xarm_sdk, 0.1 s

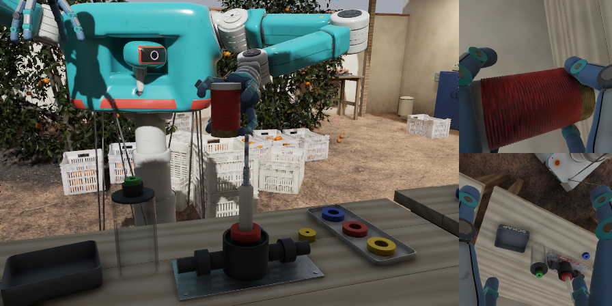R 351 -114 427, -1 0 -100, 0 100 0, 126, tips 0 -73 123, 72 0 123, 0 72 123, -72 0 123. L 499 277 284, 91 -24 -35, -42 -65 -63, 87, tips 0 45 123, 55 0 123, 0 -55 123, -41 0 123. Base. Camera 1150 318 386, -97 -5 -26, -5 100 0
right.set_servo_cartesian([351.0, -114.3, 426.7, 179.9, -0.6, 180.0])
right.set_gripper_position(850)
right.move_thumb(0.0, -72.5, 123.2)
right.move_index(72.4, 0.0, 123.3)
right.move_middle(0.0, 72.4, 123.3)
right.move_ring(-72.4, 0.0, 123.3)
left.set_servo_cartesian([499.2, 276.7, 284.1, -119.0, -43.6, -83.8])
left.set_gripper_position(587)
left.move_thumb(0.0, 45.2, 122.6)
left.move_index(55.4, 0.0, 123.0)
left.move_middle(0.0, -55.4, 123.1)
left.move_ring(-41.2, 0.0, 123.5)
base.move(0.0, 0.0, 0.0)

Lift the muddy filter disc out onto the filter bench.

right.set_servo_cartesian([351.0, -114.3, 426.7, 179.9, -0.5, 180.0])
left.set_servo_cartesian([482.9, 259.7, 242.9, -119.2, -43.9, -85.7])
left.set_gripper_position(483)
left.move_thumb(0.0, 34.9, 121.0)
left.move_index(55.4, 0.0, 122.8)
left.move_middle(0.0, -55.7, 123.1)
left.move_ring(-24.3, 0.0, 120.2)
base.move(0.2, 0.0, 0.0)
